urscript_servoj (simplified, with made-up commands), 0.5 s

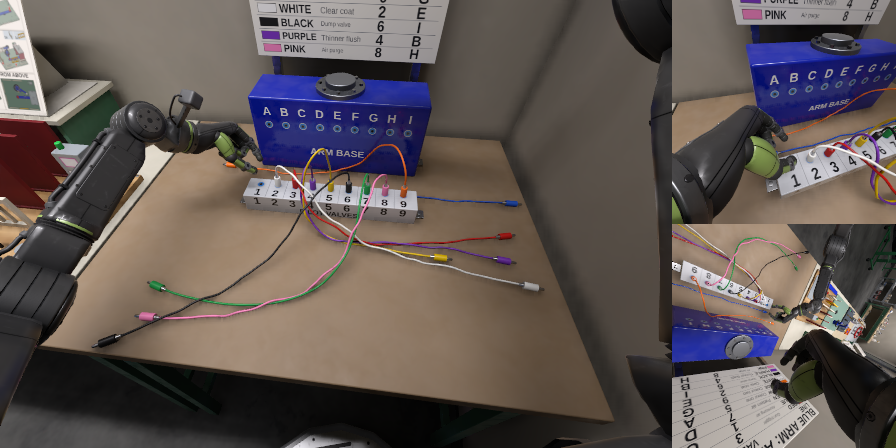R joints 124 14 -77 28 105 -96 -120, 634 -160 475, 80 -2 -60, -39 74 -54, 15, tips 15 26 124, 15 68 125, 6 44 74, -10 40 66, -21 39 60. L joints 64 23 -44 59 80 -60 15, 659 89 95, -14 -60 -78, -97 25 -2, 14, tips 15 -26 124, 15 -68 126, 6 -43 73, -10 -40 66, -21 -39 59. Torso joints 388. Base. Head -8 49. Camera 102 -10 504, 65 -9 -75, -14 -99 0
right: servoj([2.1645, 0.2372, -1.3393, 0.4849, 1.8328, -1.6696, -2.0922])
right: rq_move(216)
right: set_thumb([0.015, 0.026, 0.124])
right: set_index([0.015, 0.068, 0.125])
right: set_middle([0.006, 0.044, 0.074])
right: set_ring([-0.010, 0.040, 0.066])
right: set_little([-0.021, 0.039, 0.060])
left: servoj([1.1173, 0.4093, -0.7710, 1.0384, 1.3945, -1.0557, 0.2626])
left: rq_move(218)
left: set_thumb([0.015, -0.026, 0.124])
left: set_index([0.015, -0.068, 0.126])
left: set_middle([0.006, -0.043, 0.073])
left: set_ring([-0.010, -0.040, 0.066])
left: set_little([-0.021, -0.039, 0.059])
set_torso([0.388])
set_base([0.000, 0.000, 0.0000])
set_head([-0.1403, 0.8474])

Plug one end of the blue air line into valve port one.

right: servoj([2.1647, 0.2380, -1.3392, 0.4869, 1.8330, -1.6697, -2.0908])
right: rq_move(218)
right: set_thumb([0.016, 0.026, 0.124])
right: set_index([0.015, 0.067, 0.125])
right: set_ring([-0.010, 0.041, 0.066])
left: servoj([1.2220, 0.2986, -0.8756, 0.7862, 1.2450, -1.0338, 0.1409])
left: set_thumb([0.016, -0.026, 0.124])
left: set_index([0.015, -0.068, 0.125])
left: set_little([-0.021, -0.038, 0.059])
set_base([0.000, 0.000, -0.0002])
